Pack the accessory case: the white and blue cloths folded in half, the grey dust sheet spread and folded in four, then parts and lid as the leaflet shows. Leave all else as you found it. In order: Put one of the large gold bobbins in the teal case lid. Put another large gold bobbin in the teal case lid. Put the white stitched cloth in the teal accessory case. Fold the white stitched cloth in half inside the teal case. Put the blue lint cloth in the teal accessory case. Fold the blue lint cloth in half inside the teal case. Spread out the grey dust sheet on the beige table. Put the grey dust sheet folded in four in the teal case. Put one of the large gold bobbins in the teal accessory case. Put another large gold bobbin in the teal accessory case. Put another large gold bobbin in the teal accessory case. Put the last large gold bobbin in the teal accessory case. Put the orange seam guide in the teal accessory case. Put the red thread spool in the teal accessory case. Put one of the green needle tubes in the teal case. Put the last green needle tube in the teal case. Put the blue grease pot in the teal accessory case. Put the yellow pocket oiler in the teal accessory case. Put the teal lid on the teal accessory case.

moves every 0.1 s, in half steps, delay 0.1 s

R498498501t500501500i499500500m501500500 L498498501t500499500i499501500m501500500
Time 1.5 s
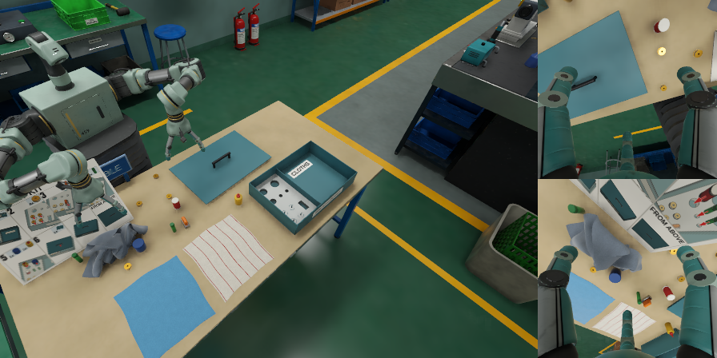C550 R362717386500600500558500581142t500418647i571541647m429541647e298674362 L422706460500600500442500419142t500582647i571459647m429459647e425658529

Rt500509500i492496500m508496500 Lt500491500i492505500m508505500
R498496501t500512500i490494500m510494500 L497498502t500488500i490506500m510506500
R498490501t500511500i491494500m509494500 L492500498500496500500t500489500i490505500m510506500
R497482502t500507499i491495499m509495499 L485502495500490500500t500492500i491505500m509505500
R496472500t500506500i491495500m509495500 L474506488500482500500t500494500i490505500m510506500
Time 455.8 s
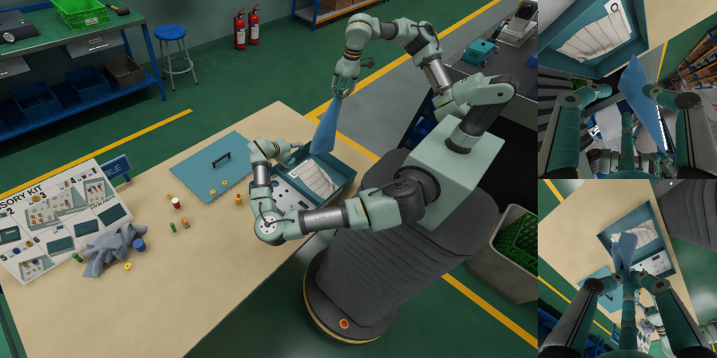C550 R578649483500600500473500404000t500492649i507506649m497505646e643603506 L537699453559557558430500571050t500533647i529483646m472483646e515681351

hold
hold
hold
hold
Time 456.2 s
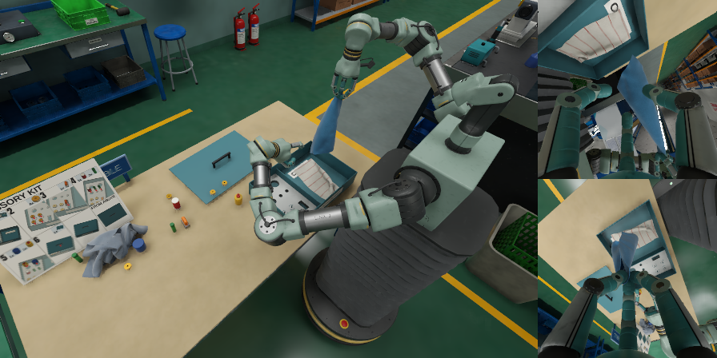C550 R578649483500600500473500404000t500492649i507506649m497505646e643603506 L537699453559557558430500571050t500533647i529483646m472483646e515681351

hold
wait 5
Lt500499500i499501500m501501500
R504498500500498500500 Lt500495499i495503499m505504499
R504498500500492500500 L506498501498498497500t500498500i498501500m502501500
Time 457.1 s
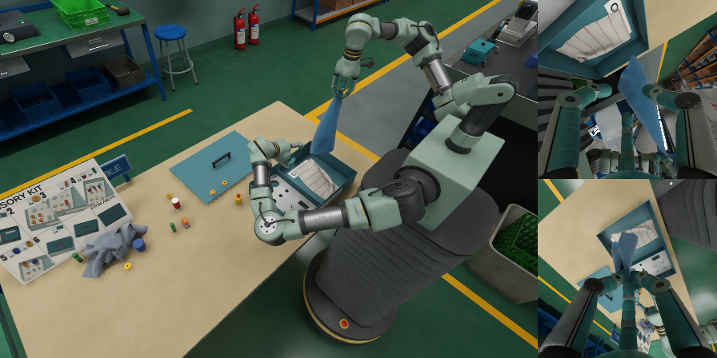C550 R578649483500600500473500404000t500492649i507506649m497505646e643603506 L537699453558557558430500571050t500533647i529483646m472483646e515681351

R504498500500484500500 L507498503496496493500t500496499i496502499m504502499
R504498500500474500500 L509500506494494490500t500501501i500500501m499499501
R504498500500466500500 L509500506492492488500
R504498500500460500500 L510502508490492485500
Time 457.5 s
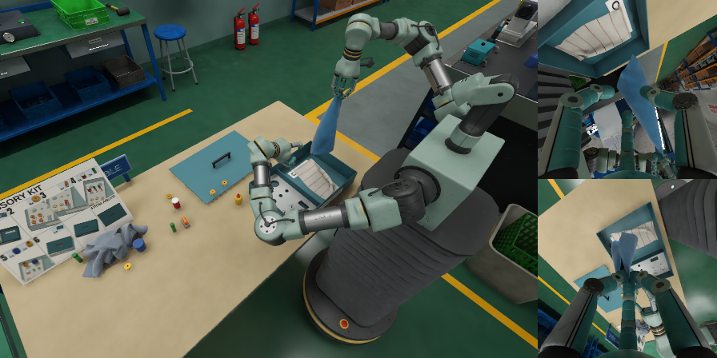C550 R578649483500600500481500402000t500492649i507506649m497505646e643603506 L537699454559556558429503570042t500529646i525485646m475485646e515681352

R502498499500458500500 L510502508490490485500
R502498499500456500500 L511504510489490483500
R502498499500456500500 L511502510490490485500
R504498500500456500500 L511502510489490483500
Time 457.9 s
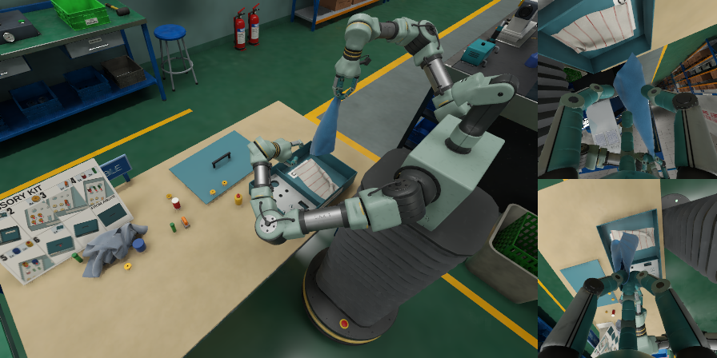C550 R578649483500600500504500400000t500492649i507506649m497505646e643602506 L539700455561554558426513566045t500531647i526485647m474485647e516683353

R504498500500458500500 L510502508489490483500
R504498500500458500500 L510502508489490483500
R504496500500458500500 L510502508489490483500
R504496500500456500500 L511502510490490485500
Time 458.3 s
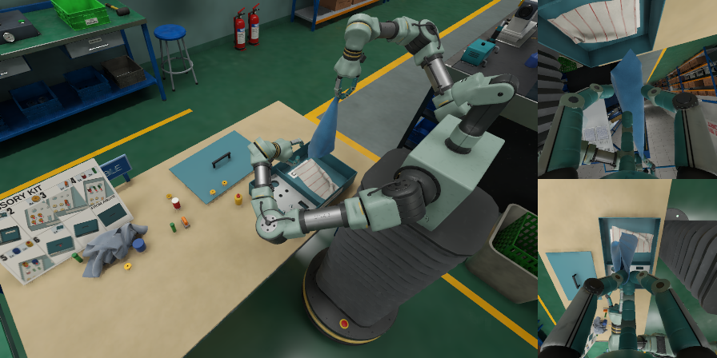C550 R578649483500600500529500404000t500492649i507506649m497505646e644601505 L540701457563552558424525560045t500531647i526485647m474485647e517684355

R503496498501456502500 L513502509490488485500
R503498498501456502500 L513502509490488485500
R503498498500456500500 L512502507491490482500
R503498501500458500500 L510502508491490482500
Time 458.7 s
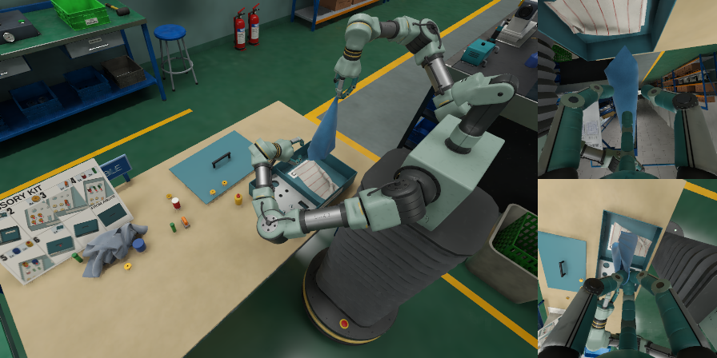C550 R578649483500600501552501415000t500492649i507506649m497505646e644601505 L541702458564550559423535553045t500531647i526485647m474485647e517686355

R503498501498458501500 L510502508489490483500
R503498501498458501500 L511502510489490483500
R504498500500456500500 L511502510490490485500
R504498500500456500500 L511504510490490485500
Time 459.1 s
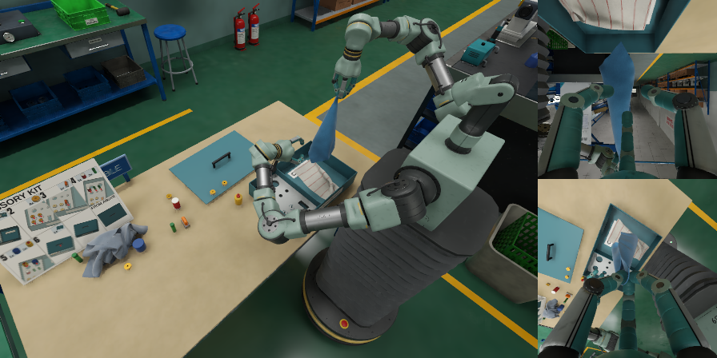C550 R578649483500600500572500430000t500492649i507506649m497505646e644600505 L543702460565547560424546546045t500531647i526485647m474485647e518688357

R503498498500456500500 L510502508490490485500
R503498498500458500500 L510502508489490483500
R504498500500458500500 L510502508489490483500
R503498501500458500500 L511502510489488483500
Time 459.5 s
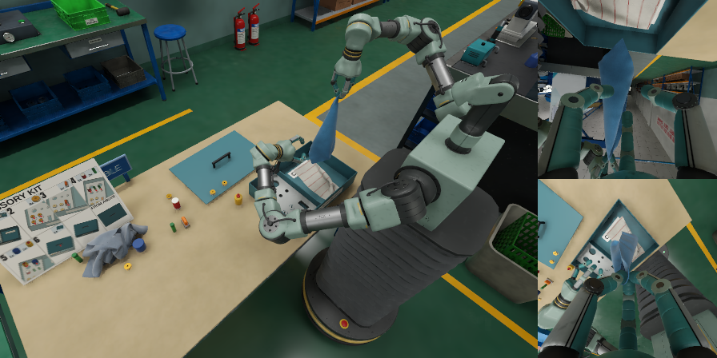C550 R578649483500600500587500451000t500492649i507506649m497505646e644600505 L544703461566544561427556539045t500531647i526485647m474485647e519689357

R504498500500456500500 L510502508489488483500
R503496498500456500500 L513502509492490484500
R503496498500456500500 L512502507492490484500
R503496498500458500500 L513502509492490484500
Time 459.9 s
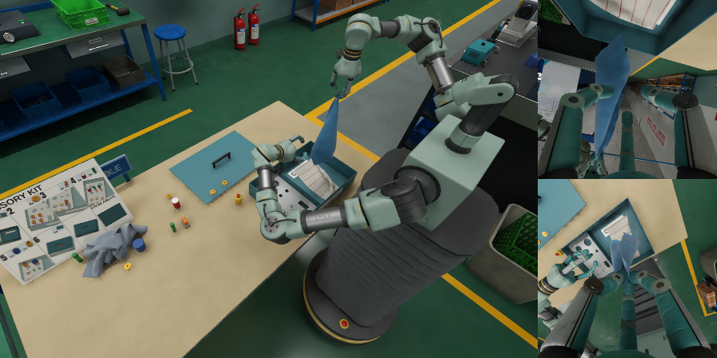C550 R578649483500600500597500474000t500492649i507506649m497505646e645599504 L545704463566542562430565531045t500531647i526485647m474485647e520691358

R503498501500458500500 L510502508489490483500
R503498501500458500500 L510502508489490483500
R503498501500460500500 L510502508490490485500
R504498500500464500500 L509502506491492487500
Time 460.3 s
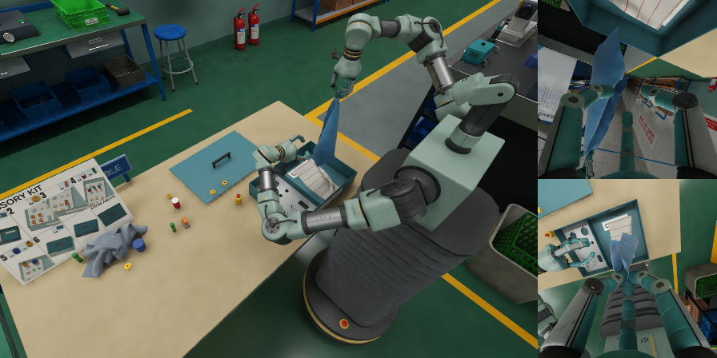C550 R578649483500600500600500499000t500492649i507506649m497505646e645599504 L547705464567539564436573523045t500531647i526485647m474485647e521693359

R503498498500472500500 L508500505494494490500
R503498498500482500500 L507500503496496493500
hold
hold
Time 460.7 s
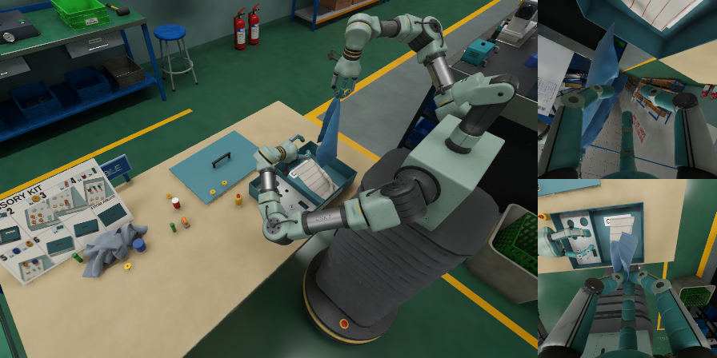C550 R578649483500600500599500516000t500492649i507506649m497505646e645598504 L548705465567537565440578517045t500531647i526485647m474485647e522695359

hold
hold
hold
hold
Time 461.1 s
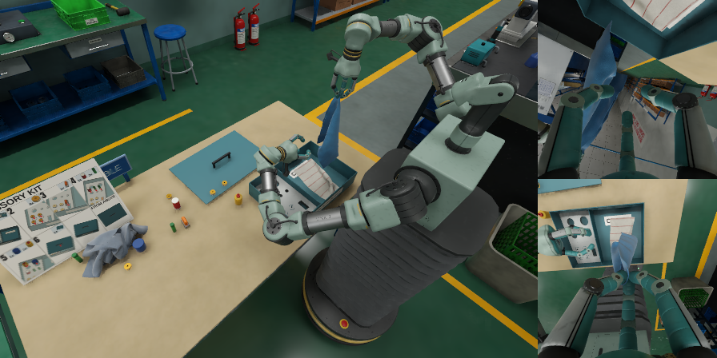C550 R578649483500600500598500517000t500492649i507506649m497505646e645598504 L548705465567537565440579516045t500531647i526485647m474485647e522695359

hold
hold
hold
hold
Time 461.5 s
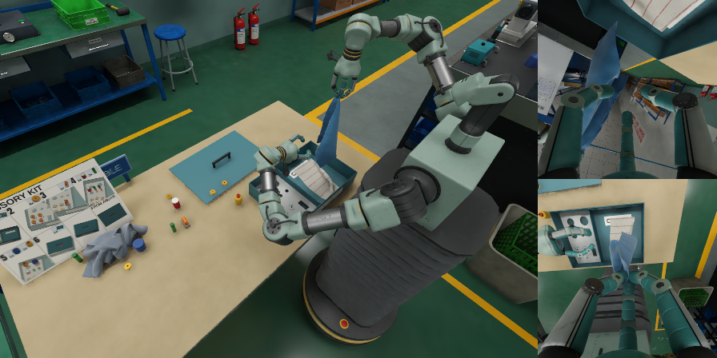C550 R578649483500600500598500517000t500492649i507506649m497505646e645598504 L548705465567537565440579516045t500531647i526485647m474485647e522695359

hold
hold
hold
R504498500501498502500
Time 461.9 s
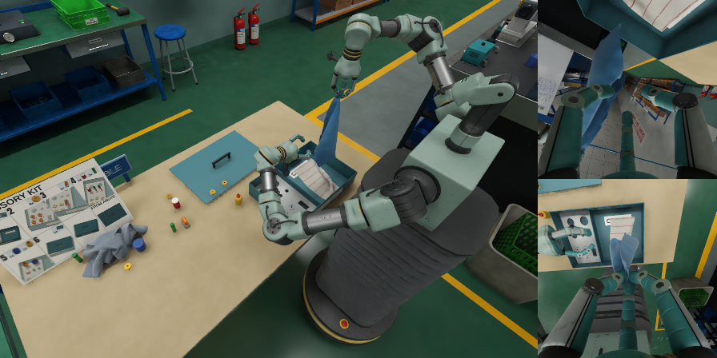C550 R578649483500600500598500517000t500492649i507506649m497505646e645598504 L548705465567537565440578516045t500531647i526485647m474485647e522695359

hold
hold
hold
hold
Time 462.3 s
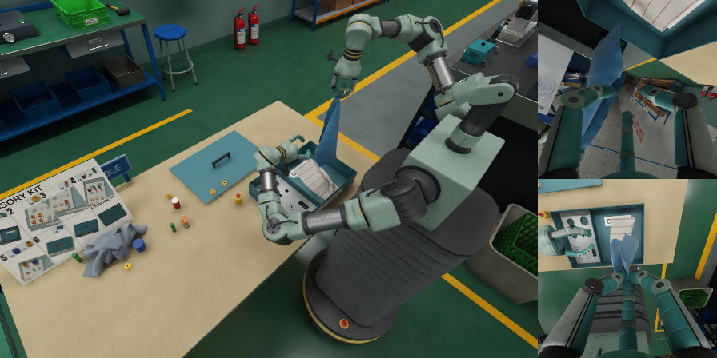C550 R578649483500600501598500518000t500492649i507506649m497505646e645598504 L548705465567537565440578516045t500531647i526485647m474485647e522695359

hold
hold
hold
hold
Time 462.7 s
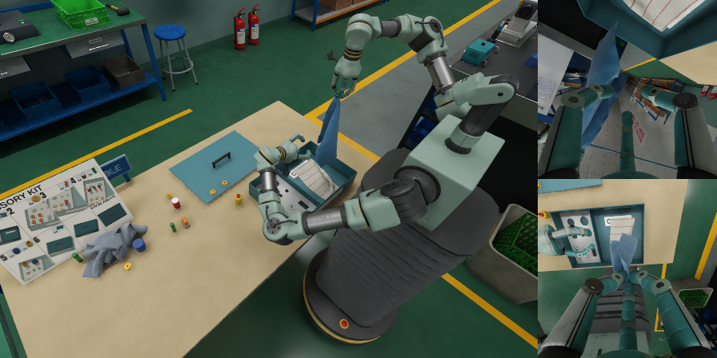C550 R578649483500600501598500518000t500492649i507506649m497505646e645598504 L548705465567537565440578516045t500531647i526485647m474485647e522695359

hold
hold
hold
hold
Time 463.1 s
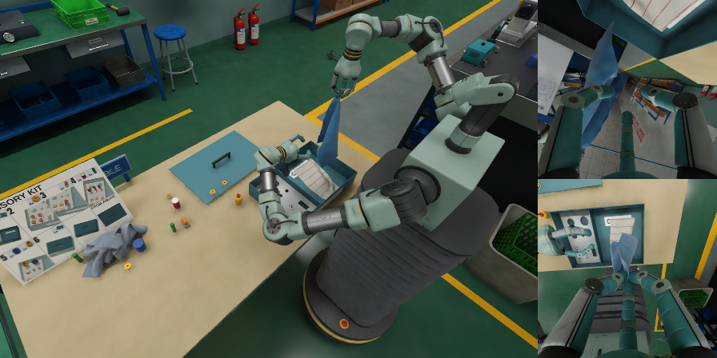C550 R578649483500600501598500518000t500492649i507506649m497505646e645598504 L548705465567537565440578516045t500531647i526485647m474485647e522695359

hold
hold
hold
hold
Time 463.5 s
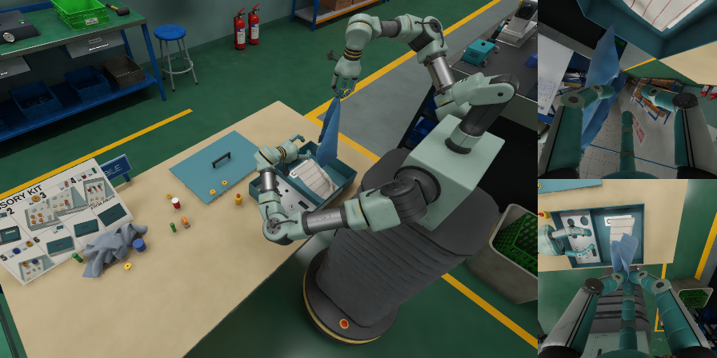C550 R578649483500600501598500518000t500492649i507506649m497505646e645598504 L548705465567537565440578516045t500531647i526485647m474485647e522695359

hold
hold
hold
hold
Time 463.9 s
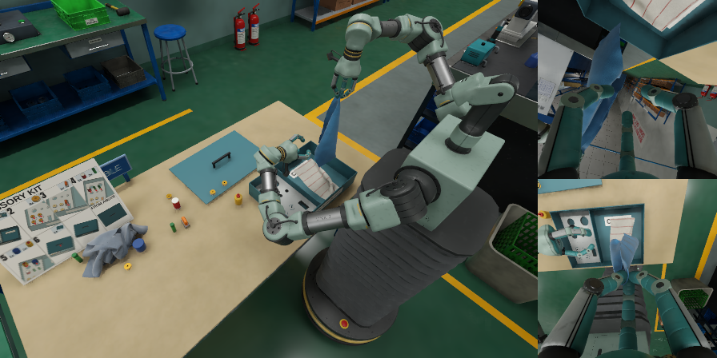C550 R578649483500600501598500518000t500492649i507506649m497505646e645598504 L548705465567537565440578516045t500531647i526485647m474485647e522695359

hold
hold
hold
hold
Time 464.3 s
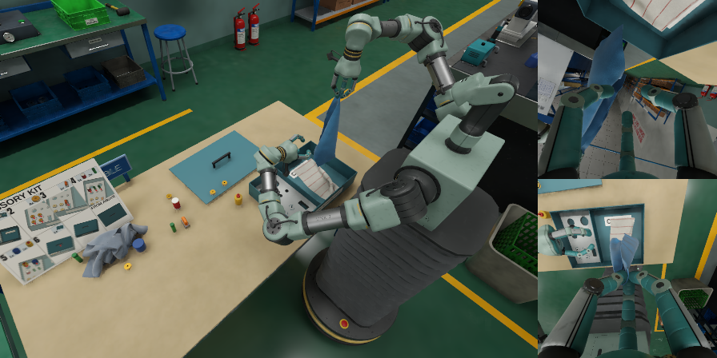C550 R578649483500600501598500518000t500492649i507506649m497505646e645598504 L548705465567537565440578516045t500531647i526485647m474485647e522695359

hold
hold
hold
hold
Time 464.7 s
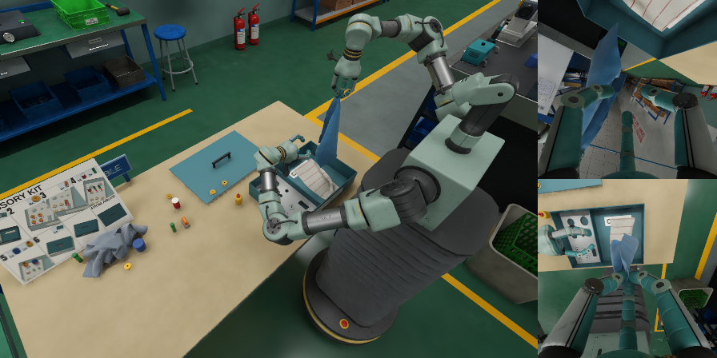C550 R578649483500600501598500518000t500492649i507506649m497505646e645598504 L548705465567537565440578516045t500531647i526485647m474485647e522695359

hold
hold
hold
hold
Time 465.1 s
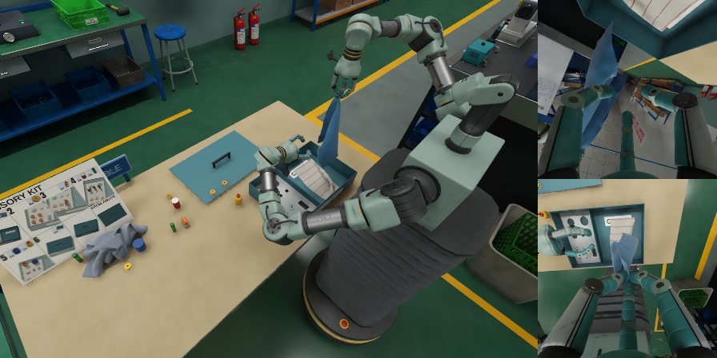C550 R578649483500600501598500518000t500492649i507506649m497505646e645598504 L548705465567537565440578516045t500531647i526485647m474485647e522695359

hold
hold
hold
hold
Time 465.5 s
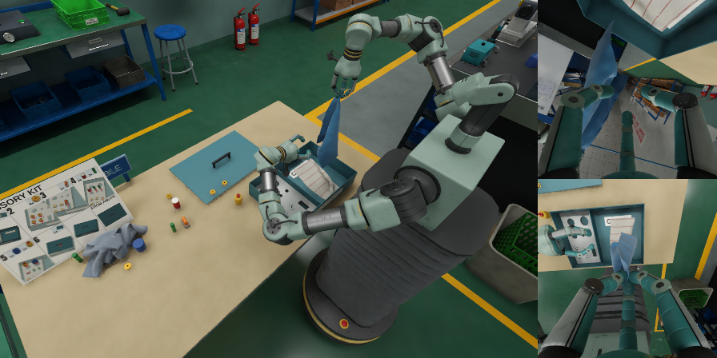C550 R578649483500600501598500518000t500492649i507506649m497505646e645598504 L548705465567537565440578516045t500531647i526485647m474485647e522695359

hold
hold
hold
hold
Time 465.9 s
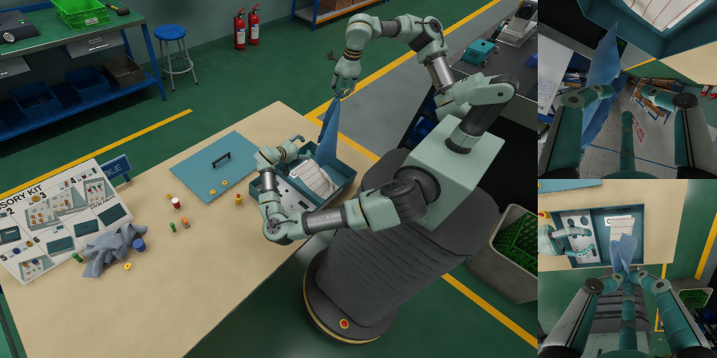C550 R578649483500600501598500518000t500492649i507506649m497505646e645598504 L548705465567537565440578516045t500531647i526485647m474485647e522695359

hold
hold
hold
hold
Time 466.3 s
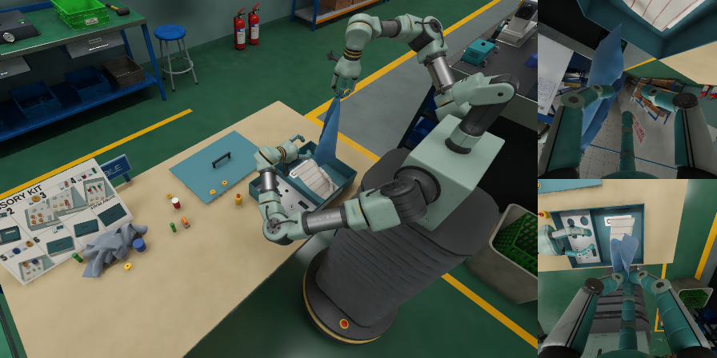C550 R578649483500600501598500518000t500492649i507506649m497505646e645598504 L548705465567537565440578516045t500531647i526485647m474485647e522695359

hold
hold
hold
hold
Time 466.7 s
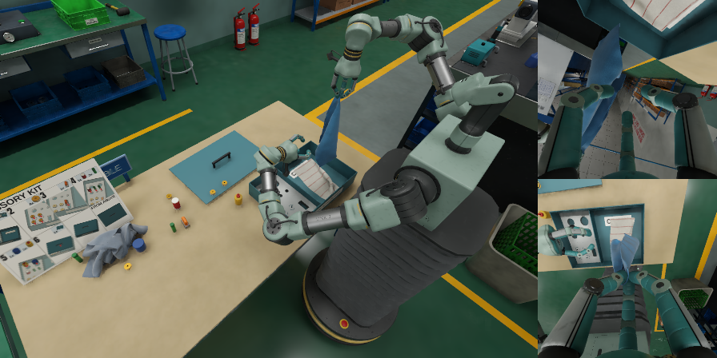C550 R578649483500600501598500518000t500492649i507506649m497505646e645598504 L548705465567537565440578516045t500531647i526485647m474485647e522695359

hold
hold
hold
hold
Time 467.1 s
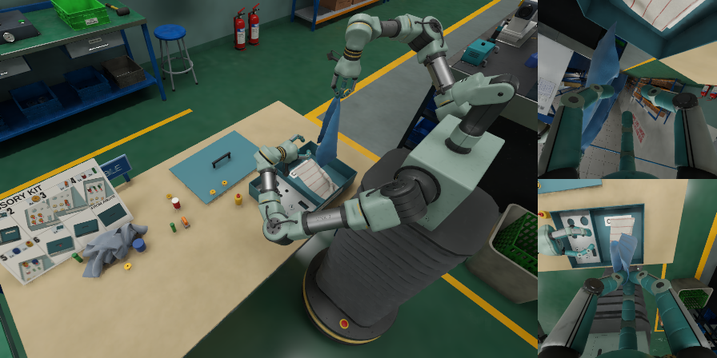C550 R578649483500600501598500518000t500492649i507506649m497505646e645598504 L548705465567537565440578516045t500531647i526485647m474485647e522695359

hold
hold
hold
hold
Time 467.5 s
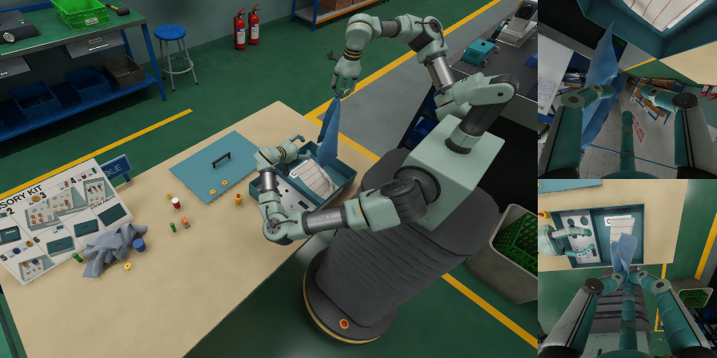C550 R578649483500600501598500518000t500492649i507506649m497505646e645598504 L548705465567537565440578516045t500531647i526485647m474485647e522695359

hold
hold
hold
hold
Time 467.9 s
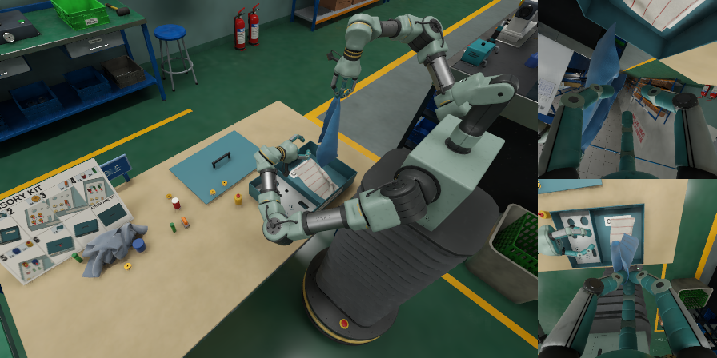C550 R578649483500600501598500518000t500492649i507506649m497505646e645598504 L548705465567537565440578516045t500531647i526485647m474485647e522695359

hold
hold
hold
hold
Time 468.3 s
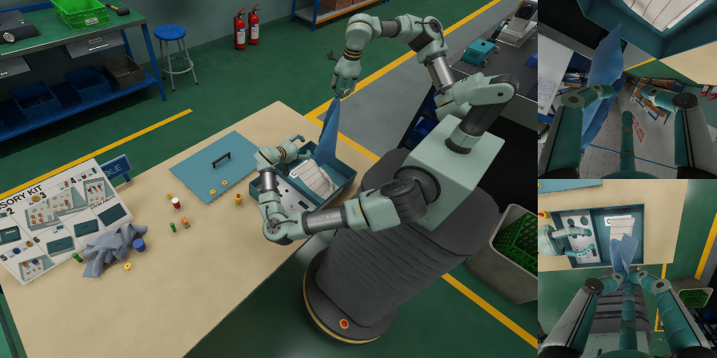C550 R578649483500600501598500518000t500492649i507506649m497505646e645598504 L548705465567537565440578516045t500531647i526485647m474485647e522695359

hold
hold
hold
hold
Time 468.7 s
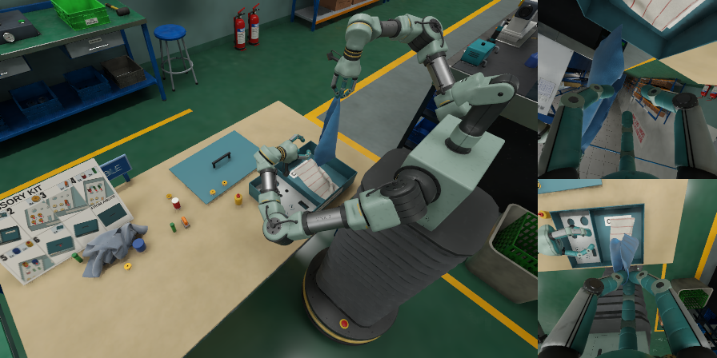C550 R578649483500600501598500518000t500492649i507506649m497505646e645598504 L548705465567537565440578516045t500531647i526485647m474485647e522695359

hold
hold
hold
hold
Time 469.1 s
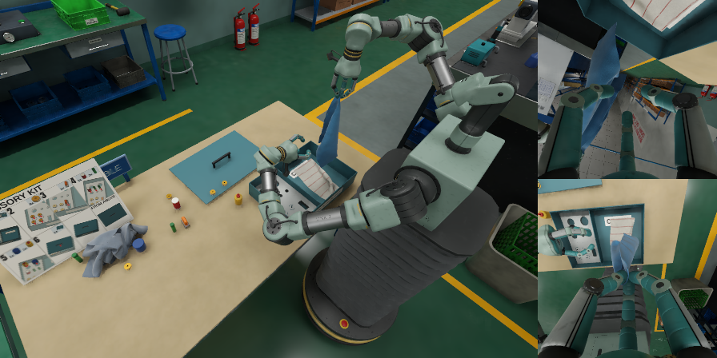C550 R578649483500600501598500518000t500492649i507506649m497505646e645598504 L548705465567537565440578516045t500531647i526485647m474485647e522695359

hold
hold
hold
hold
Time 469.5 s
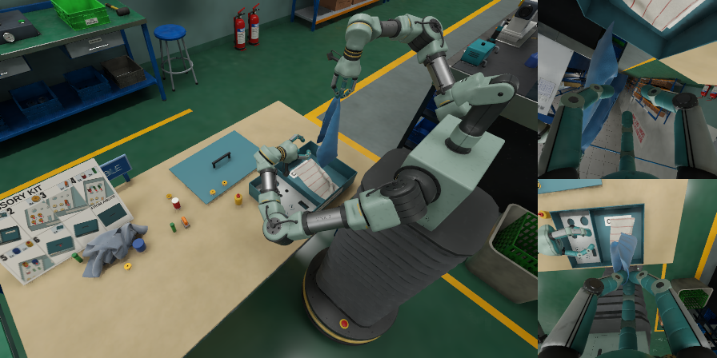C550 R578649483500600501598500518000t500492649i507506649m497505646e645598504 L548705465567537565440578516045t500531647i526485647m474485647e522695359

Lt500498499i498501499m502501499
L503496501503500501500t500494498i494504498m507504498
L504498502507504503500t500496500i497502500m503502500
L504498507510510505500t500497499i497502499m503502499
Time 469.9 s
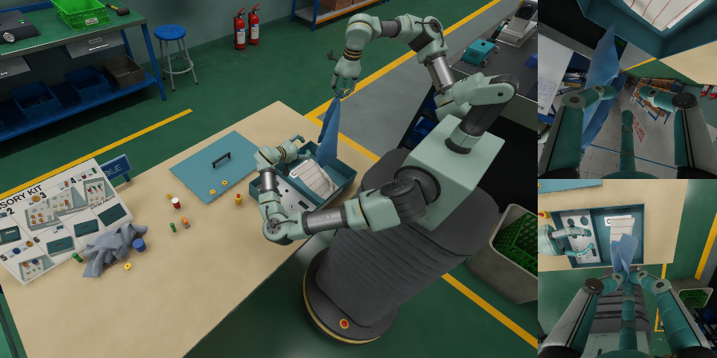C550 R578649483500600501598500518000t500492649i507506649m497505646e645598504 L548705465567537565440578517037t500527646i523487646m477487646e522695359

L505500511518516510500t500494498i492504497m507504497
L506500517524522511500t500498500i498501500m502501500
L507500519527524513500t500496499i495503498m505503498
L508500521530526514500t500503502i504498502m496498502
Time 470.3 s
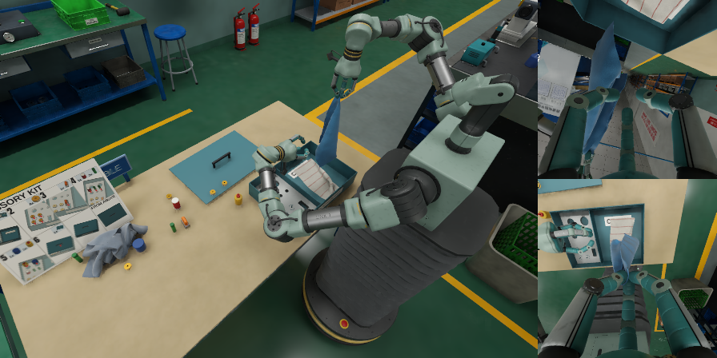C550 R578649483500600501598500518000t500492649i507506649m497505646e645598504 L548706467571533562439573531028t500523645i519489645m481489645e523695362

L507500519530526514500
L507500519530526514500
L506500520530526514500
L508500521530526514500
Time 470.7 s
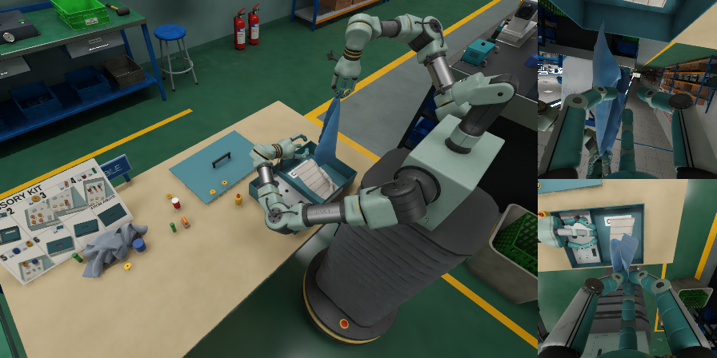C550 R578649483500600501598500518000t500492649i507506649m497505646e645598504 L549706471578528556440561552034t500525647i522488646m478488646e524695369

L507500519531526516500
L507500519531526516500
L507500519531526516500
L507500522530526514500
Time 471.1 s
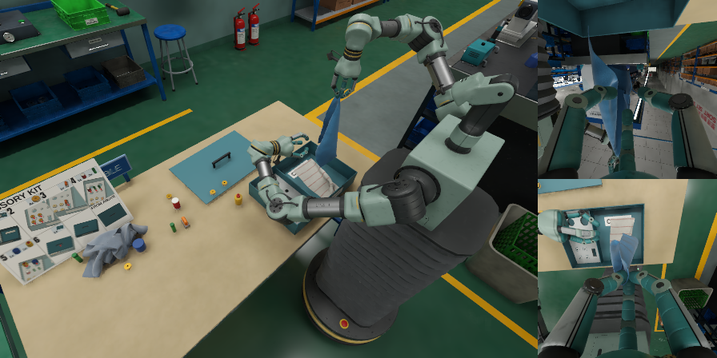C550 R578649483500600501598500518000t500492649i507506649m497505646e645598504 L550706474584525549445545570035t500525647i522487646m478487646e525694377

L508500521530526514500
L508498521530526514500
L507500519530526517500
L507500519530526517500
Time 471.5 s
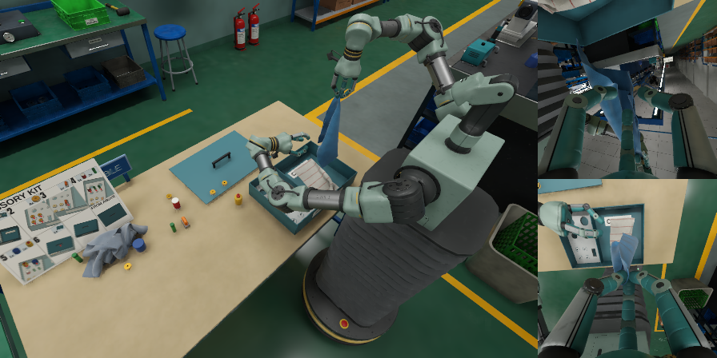C550 R578649483500600501598500518000t500492649i507506649m497505646e645598504 L551707477589524540455528585035t500525647i522487646m478487646e526690387

L507498519529526515500
L512498519527524513500
L517500515523520509500
L523504514517514508500
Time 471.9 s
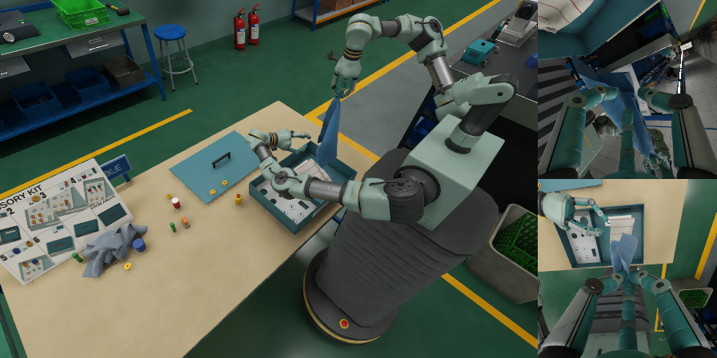C550 R578649483500600501598500518000t500492649i507506649m497505646e645598504 L552707481592525531466509594035t500525647i522487646m478487646e528684398

L528504511510508505500
L534506509
L536506508501502502500
L535504506
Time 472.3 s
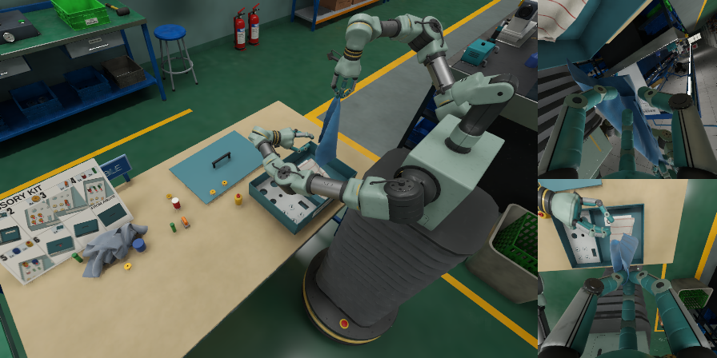C550 R578649483500600501598500518000t500492649i507506649m497505646e645598504 L557709483593526528471503596035t500525647i522487646m478487646e531683402

L529504505
L524502504
L518502503
hold
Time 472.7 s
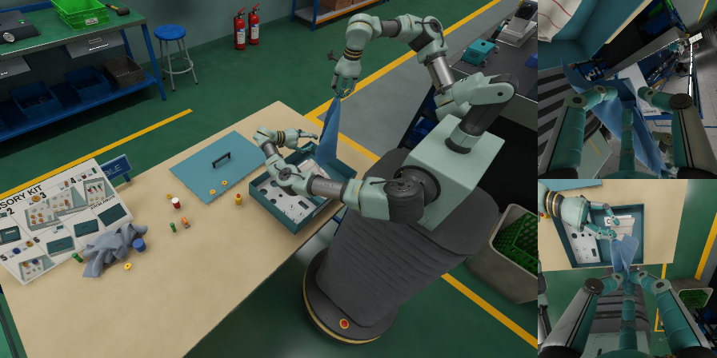C550 R578649483500600501598500518000t500492649i507506649m497505646e645598504 L561710484593526527471503596035t500525647i522487646m478487646e532686403

hold
hold
hold
hold
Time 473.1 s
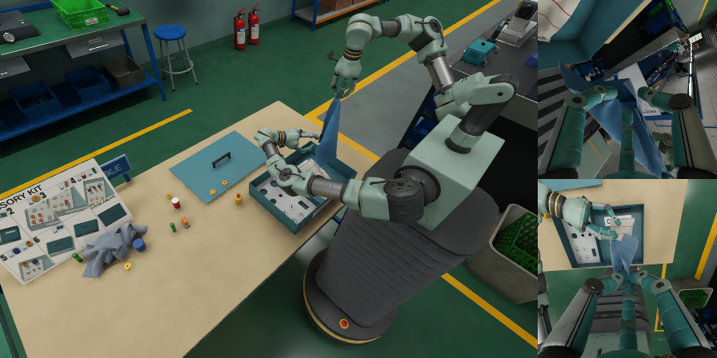C550 R578649483500600501598500518000t500492649i507506649m497505646e645598504 L562710485593526527471503596035t500525647i522487646m478487646e532686403

hold
L503496493
hold
hold
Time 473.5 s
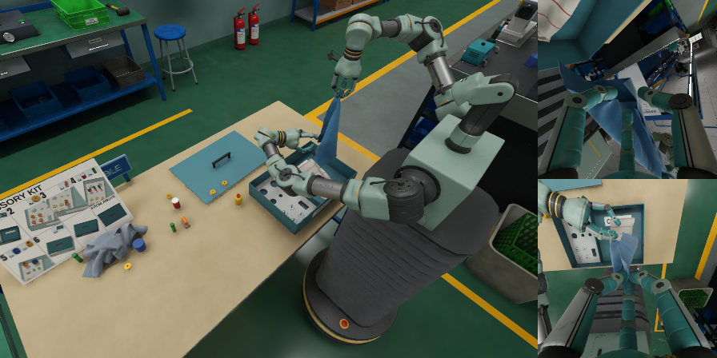C550 R578649483500600501598500518000t500492649i507506649m497505646e645598504 L562710484593526527471503596035t500525647i522487646m478487646e532686403

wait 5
L505496497
L509498499
L513498501
L518500503
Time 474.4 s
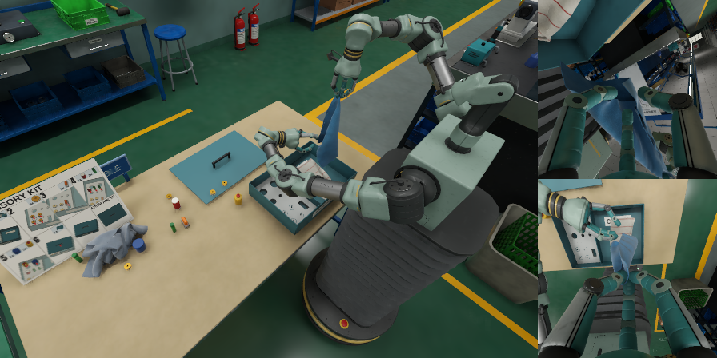C550 R578649483500600501598500518000t500492649i507506649m497505646e645598504 L562710484593526527471503596035t500525647i522487646m478487646e532686402

L522502505
L526502507
L529502508
L529502508
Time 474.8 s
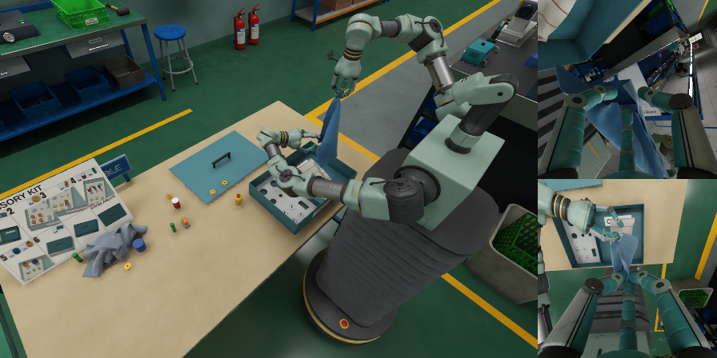C550 R578649483500600501598500518000t500492649i507506649m497505646e645598504 L565711485593526527471503596035t500525647i522487646m478487646e533688403

L526504507
L522504505
L518502503
L513500501
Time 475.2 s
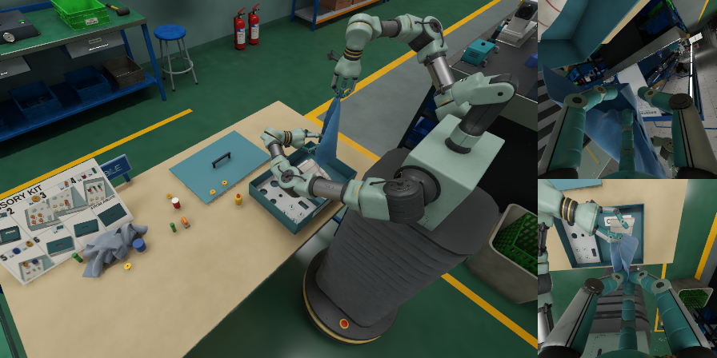C550 R578649483500600501598500518000t500492649i507506649m497505646e645598504 L569712487593526527471503596035t500525647i522487646m478487646e535689404

hold
hold
L503496498
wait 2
Lt500494500i496502500m504502500
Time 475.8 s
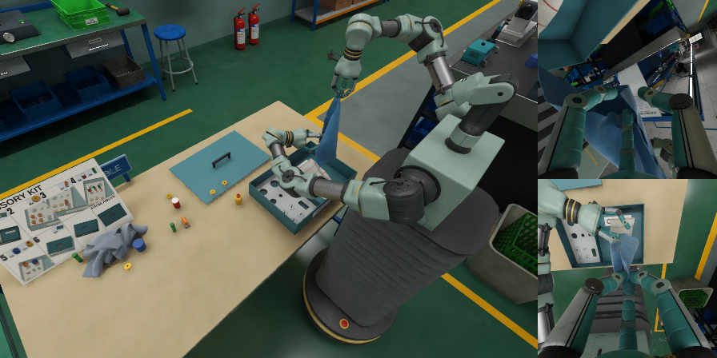C550 R578649483500600501598500518000t500492649i507506649m497505646e645598504 L570712488593526527471503596035t500525647i522487646m478487646e535690404

hold
Lt500494500i496502500m504502500
Lt500494500i496502500m504502500
Lt500494500i496502500m504502500
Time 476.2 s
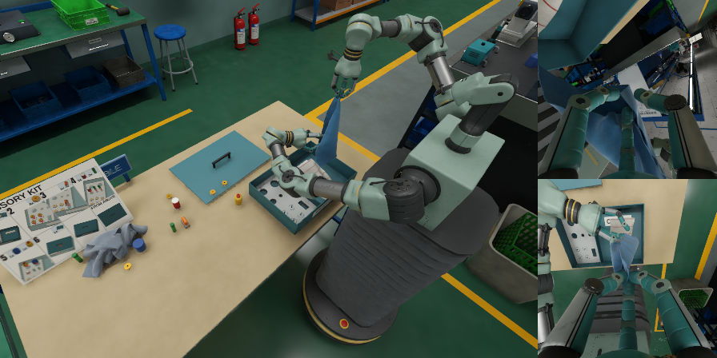C550 R578649483500600501598500518000t500492649i507506649m497505646e645598504 L570712488593526527471503596024t500519647i518489646m482489646e535690404

Lt500494500i496502500m504502500
Lt500494500i496503500m504503500
Lt500494500i496503500m504503500
Lt500494500i496503500m504503500
